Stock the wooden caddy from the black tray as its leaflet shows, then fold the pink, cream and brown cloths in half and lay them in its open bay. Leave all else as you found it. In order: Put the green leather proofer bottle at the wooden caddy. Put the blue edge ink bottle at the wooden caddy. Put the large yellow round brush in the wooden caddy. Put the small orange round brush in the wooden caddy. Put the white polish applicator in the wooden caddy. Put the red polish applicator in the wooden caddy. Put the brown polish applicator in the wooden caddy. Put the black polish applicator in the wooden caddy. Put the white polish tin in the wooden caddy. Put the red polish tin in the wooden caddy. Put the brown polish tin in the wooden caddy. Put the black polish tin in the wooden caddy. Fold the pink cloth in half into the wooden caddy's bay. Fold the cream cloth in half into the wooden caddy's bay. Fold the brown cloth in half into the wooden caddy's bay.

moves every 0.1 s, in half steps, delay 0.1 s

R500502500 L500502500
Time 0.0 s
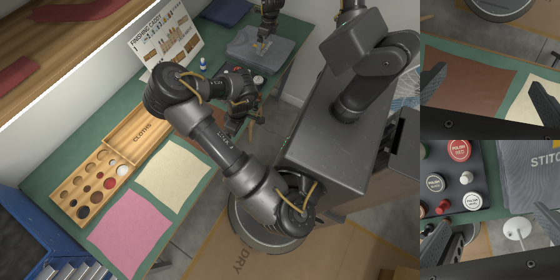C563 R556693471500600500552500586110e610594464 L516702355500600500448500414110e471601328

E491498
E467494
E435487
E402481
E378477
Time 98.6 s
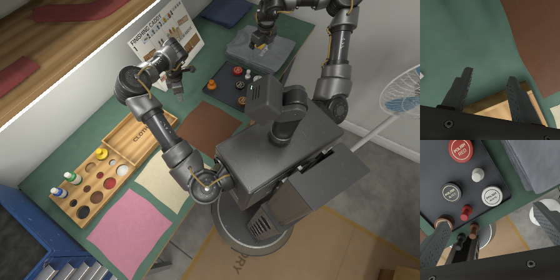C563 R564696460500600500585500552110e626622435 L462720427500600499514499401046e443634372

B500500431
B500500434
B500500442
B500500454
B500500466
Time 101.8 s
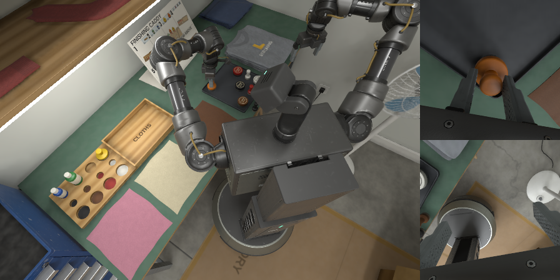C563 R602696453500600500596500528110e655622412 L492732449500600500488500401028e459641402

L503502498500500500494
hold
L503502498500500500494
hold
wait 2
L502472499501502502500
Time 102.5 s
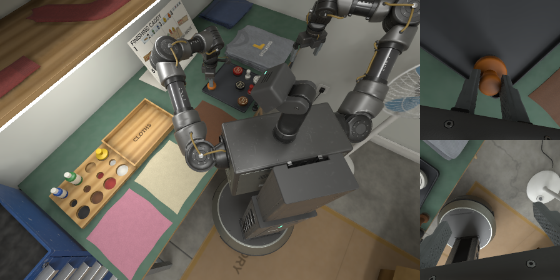C563 R602696453500600500596500528110e655622412 L492732449500600500488500401027e459641402

L501444502501500502500
L499424505501492502500
L498432508498486501500
L499456505
L501484502500496500500
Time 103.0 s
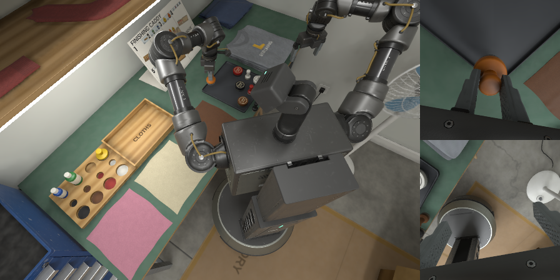C563 R602696452500600500596500528110e655622412 L491718450500600500493500400027e462633399

hold
hold
L503500498
B500500503
B500500513
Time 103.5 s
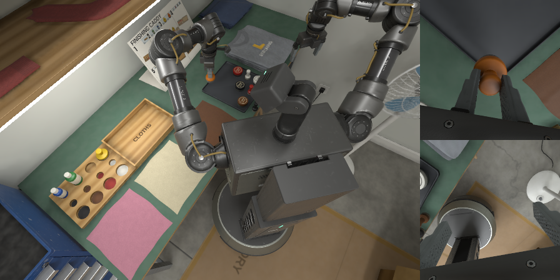C563 R601696453500600500596500528110e655622413 L491717450500600500494500400027e461633399

B500500528
R499502498 L498502497 B500500543
R496500497 B500500555
L498500496500498500500 B500500563
Re458498514 B500500569
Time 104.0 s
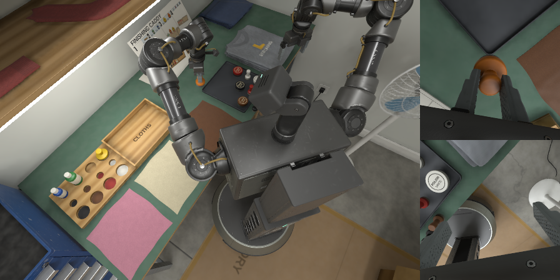C563 R577696458500600500590500544110e636622428 L468717437500600500512500401027e448633381

R504502499 L503500497 B500500572
B500500572
B500500568
L504500497 B500500561
B500500552
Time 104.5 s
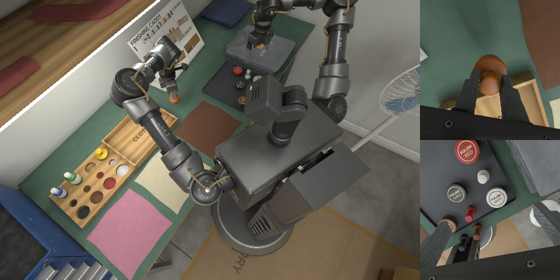C563 R541696459500600500577500564110e604623445 L441717413500600500535500406027e434633351

B500500540
R508502502 L508500502 B500500525
R508502502 B500500511
R510502502e462484489 L508500504
hold
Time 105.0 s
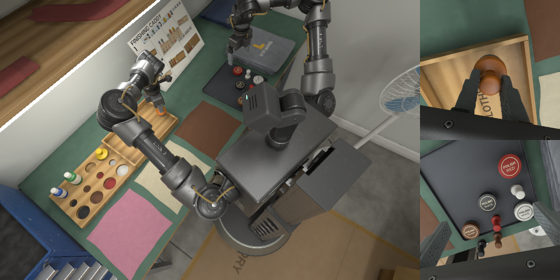C563 R526696457500600500569500572110e593623449 L432717400500600500545500411027e432633341

hold
hold
hold
hold
hold
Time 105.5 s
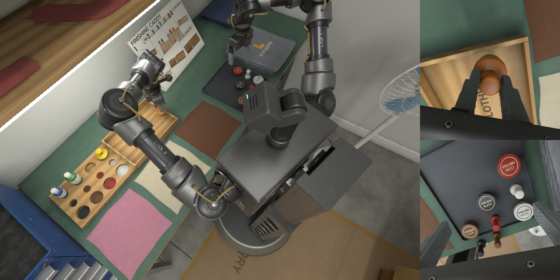C563 R526696457500600500569500572110e593622448 L432717400499600500545500411027e432633341

R504502498 L496500490500498500500e482502480
L484500478500494500500e478494470
L471500464500490500500e467496456
L463500457500486500500e459504449
L451500445500482500500e451508439
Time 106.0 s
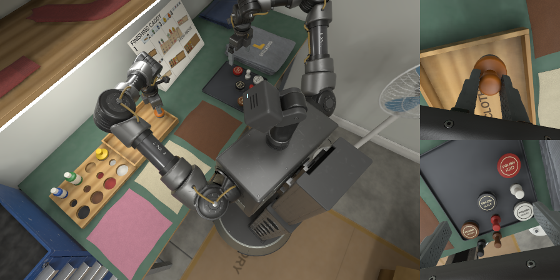C563 R527696456500600500569500572110e593622448 L428717396499600500549500413027e428630335

L441500435500480500500
L433500425500476500500
L429500419500474500500
L427500417498474500500
L429500419498476500500
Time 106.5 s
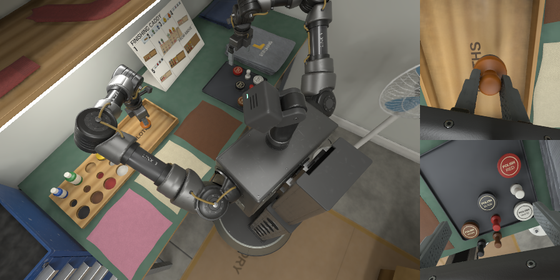C563 R526696456500600500569500572110e593622448 L411717378500600500565500424027e418631317

L429500419500476500500
L429500419500474500500
L427500417500474500500
L427500419500474502500
L429502419500474502500
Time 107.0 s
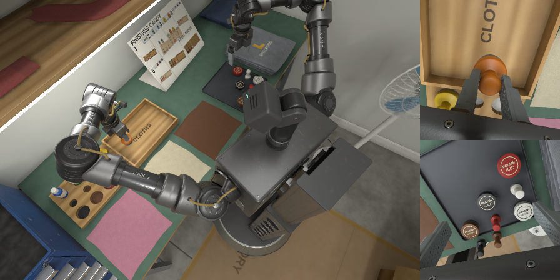C563 R527696456500600500569500572110e593622448 L391717358500600500580500440027e411633299

L427500421498474500500e485520454
L423502427498474500500e488522472
L419504439500476500500e488524494
L415510455500478500500
L418512467498478500500
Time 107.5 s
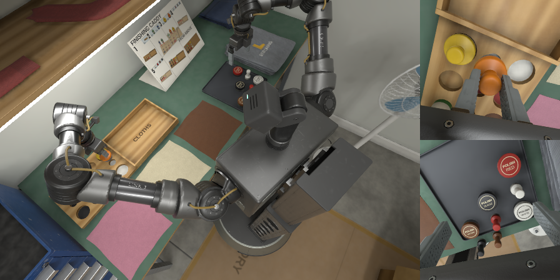C563 R527696456500600500569500572110e593622449 L371718340501600500591499459027e409636290

L428514477498482502500
L444510485500486502500
L460508489500488502500
L474506490
L490504494500496500500
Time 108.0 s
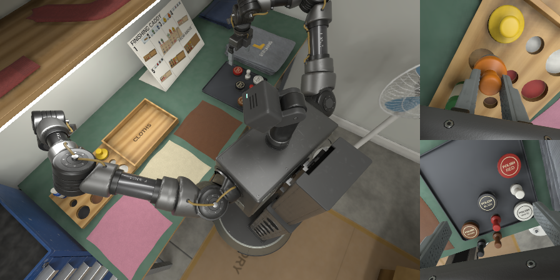C563 R527696456500600500569500572110e593622449 L353720335501600500596499472027e408640299

L504504496500498500500
hold
hold
hold
hold
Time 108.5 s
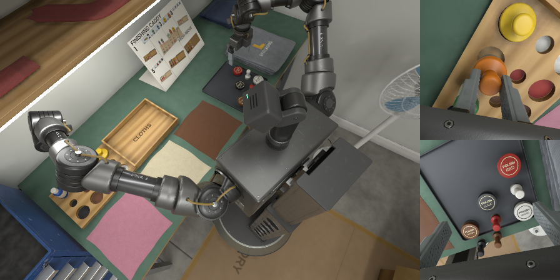C563 R527696456500600500569500572110e593622449 L352720335500600500596500472027e408641300

hold
L514506496
hold
L512504494
hold
L512504496
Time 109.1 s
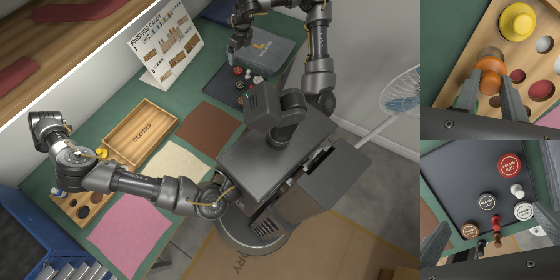C563 R526696456500600500569500572110e593622449 L352720335500600500596500472027e408641300

hold
L512506498
L512510498
L514514498500498500500
L514516496
L514516496
L512516496
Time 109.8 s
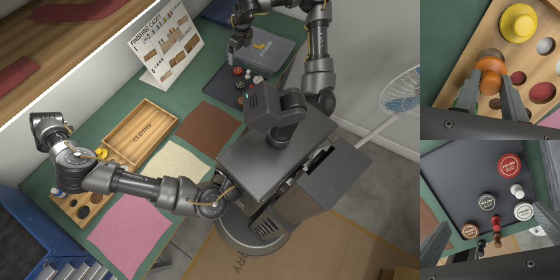C563 R527696456500600500569500572110e593622449 L352722335500600500596500473027e407642299

L512516496
L512516496
L512514496
L512514498
L510514498
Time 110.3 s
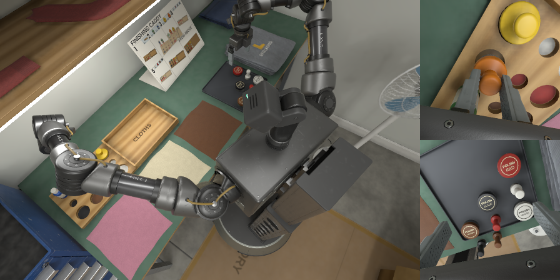C563 R527696456500600500569500572110e593622449 L353725335500600500596500473027e407643298

L510514498
L510514496
L512514496
L512514496
L510514498
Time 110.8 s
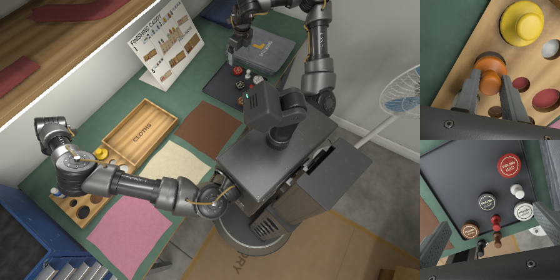C563 R527696456500600500569500572110e593622449 L353728335500600500596500473027e406645298

L510514498
L510514498
L510514496
L510514496
L510512496
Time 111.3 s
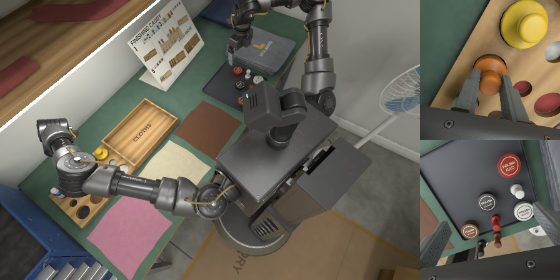C563 R527696456500600500569500572110e593622449 L352731335500600500596500473027e406646298

hold
R502504498 L510502498
hold
hold
R504500500
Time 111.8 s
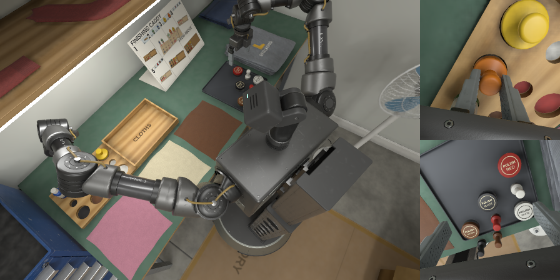C563 R526696456500600500569500572110e593622449 L352731335500600500596500473027e406646298

hold
hold
L510504496500500500519
hold
hold
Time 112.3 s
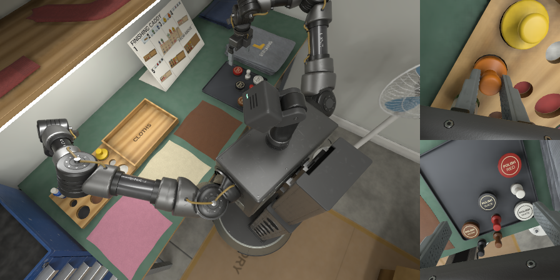C563 R526696456500600500569500572110e593622448 L352731335500600500596500472031e405646297

hold
hold
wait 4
L512502496500498498500
L510500498
hold
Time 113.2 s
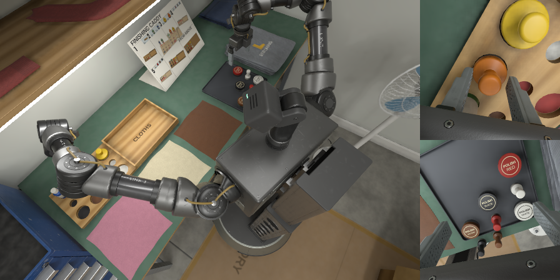C563 R526696456500600500569500572110e593622449 L352731335500600500596500473046e405646298

L510502498
hold
hold
hold
L510490496
L510476498
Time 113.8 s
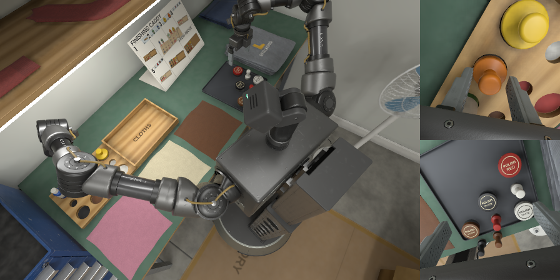C563 R526696456500600500569500572110e593622448 L352729335500600500596500473046e406646298

L512458498
L520450500498502500500
L544458509498510500500
L570474519500520500500
L592488527500526500500
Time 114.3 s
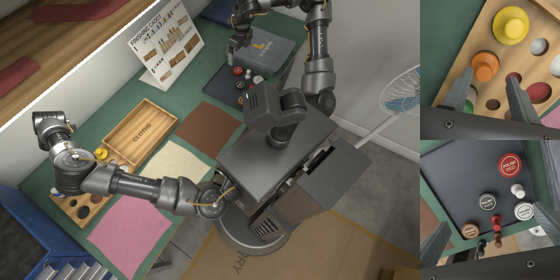C563 R526696456500600500569500572110e593622449 L358720337499600500594501466046e408639295

L603494534500528500500
L603496544500528500500
L601498555500526498500
L595500565500526498500
L591502575498526498497
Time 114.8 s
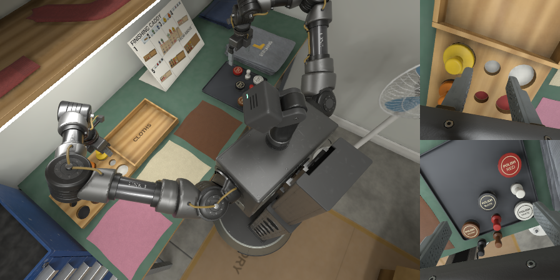C563 R526696456500600500569500572110e593622448 L381719349499600500584501445046e409635293

L587502579500524498500
L583502581500522498500e513500566
L583502581500522500500
L581500579500520500500
L583500579500520500500
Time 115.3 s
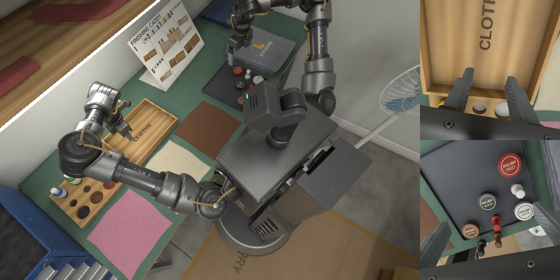C563 R526696456500600500569500572110e593622448 L401719369499600500571501430043e414632310

L581500579500520498500
L581502581500520498500
L581502579500520500500
L581502581502522500500
L581500579502522500500
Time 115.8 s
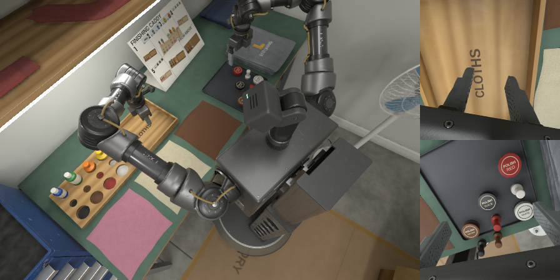C563 R526696456500600500569500572110e593622448 L420719389499600500558500418043e423632330

L583500581500520500500
L581502579500520500497
L581502581500520500497
L581502579500520500500
L577500575500520500500
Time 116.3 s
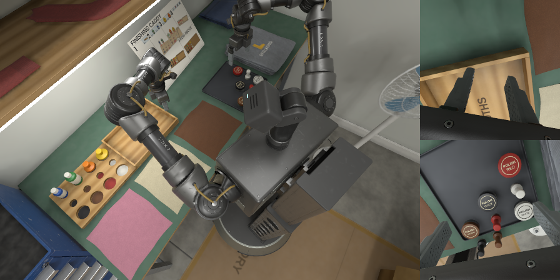C563 R526696456500600500569500572110e593622448 L440719409500600499542500409040e440634350

L571500569502518500500
L559500559502516500500
L551502549502512500500
L539502537500510500500
L530502528500508500500
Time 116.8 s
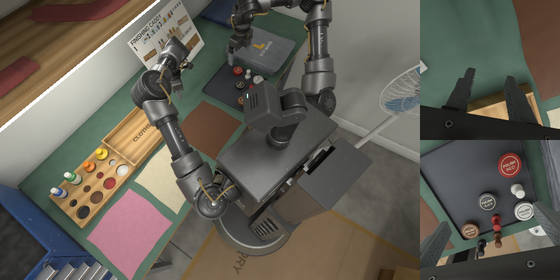C563 R526696456500600500569500572110e593622448 L453719423500600500531500405040e456636362

hold
L508500504
L502500500
hold
hold
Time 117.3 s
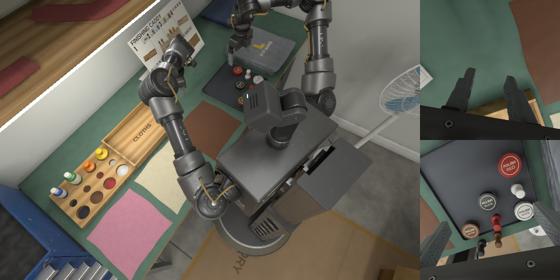C563 R526696456500600500569500572110e593622448 L455719425500600500529500404040e458637363

B500500497
B500500488
B500500476
R508502502 L506500502500500502500 B500500463
L508500504 B500500451
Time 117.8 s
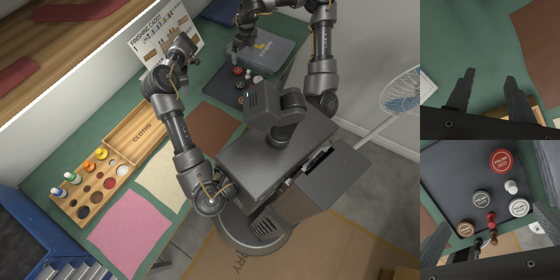C563 R539696458501600500575500566110e602622446 L465719433500600500520500402040e462637370

R510502501 B500500442
B500500435
B500500429
R506502499 L504500499 B500500426
B500500425
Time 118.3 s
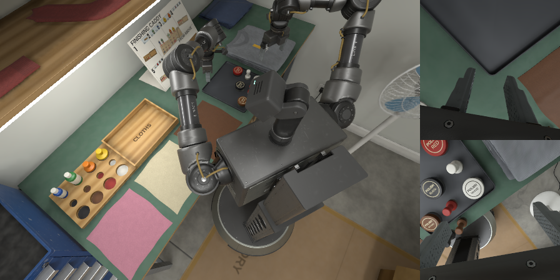C563 R573696458500600500588500547110e634622430 L496719451499600500497500400040e480637392

L506502498 B500500425
B500500430
B500500434
R501500497 L499500498 B500500443
B500500453
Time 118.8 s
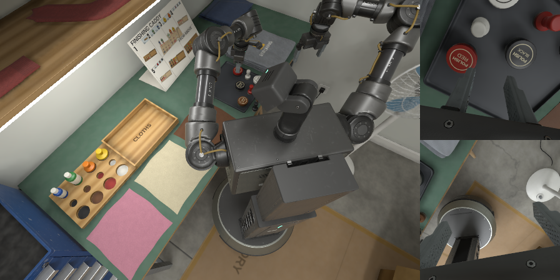C563 R610696449500600500598500522110e662622406 L534719462499600500471500404040e503637409

L499500498 B500500463
R500502500 B500500477
B499500490
R499502498 L496502498
hold
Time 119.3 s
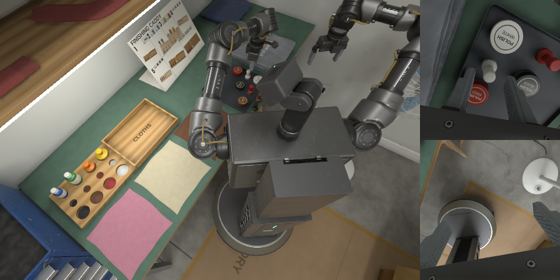C563 R621696444500600500599500514110e669622397 L546719464499600500464500407040e510637413

L500500497
hold
hold
R503502497
hold
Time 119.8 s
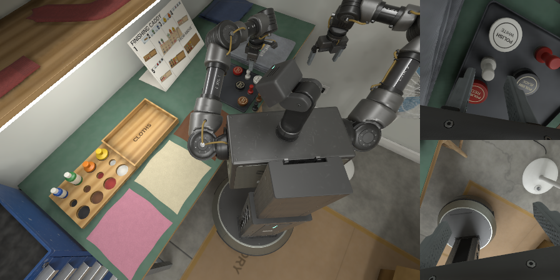C563 R621696444500600500599500514110e668622397 L545719463499600500464500407040e510637413

hold
hold
hold
R502502496 L497512500
L493522503
L488534504
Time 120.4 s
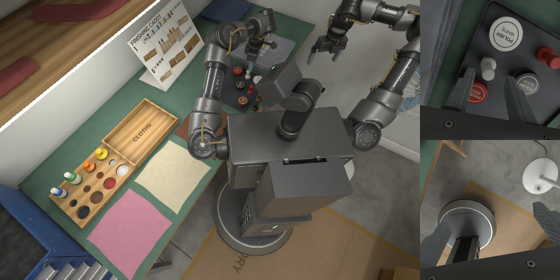C563 R620696444500600500599500514110e668622397 L544721464499600500464500407040e509638413

L488540507
L491544505
L496544501499500498500
L502540499
L502534499
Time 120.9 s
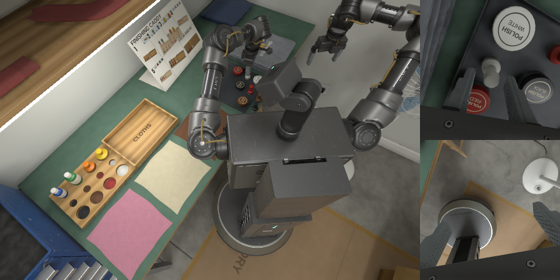C563 R620696444500600500599500514110e668622397 L542732465500600500464500407040e507644416

L503520497
hold
hold
hold
L502500499
L500500497501500502495
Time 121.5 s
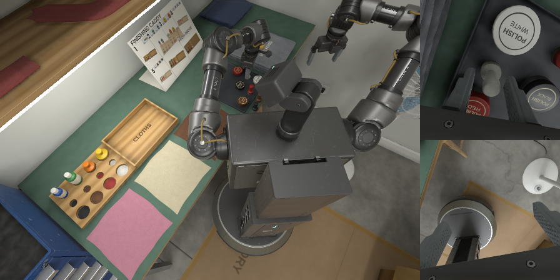C563 R620696444500600500599500514110e668622397 L542733465500600500464500407040e506646417

L499500496
R503502497 L499500496500500500495
hold
L500502497500500500495
hold
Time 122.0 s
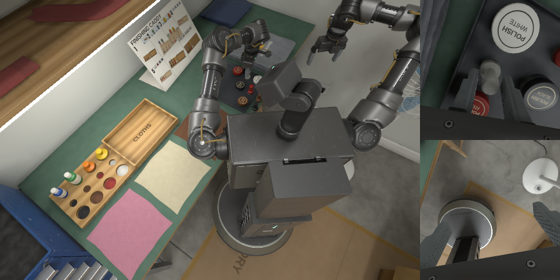C563 R620696444500600500599500514110e668622397 L541733465500600500464500407026e506645417

L503502497500500500495
L503500497
L502500499500500500495
hold
hold
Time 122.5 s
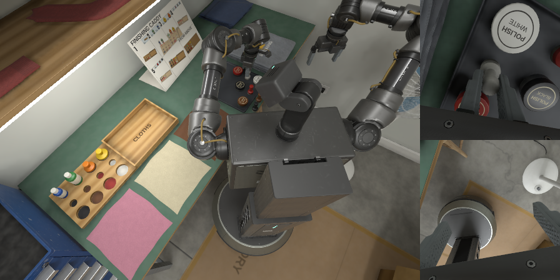C563 R620696444500600500599500514110e668622397 L541733465500600500464500407020e506645417

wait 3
L503490497
L502476496500498500500
L499458496
L493448495500496500500
L487444493500492500500
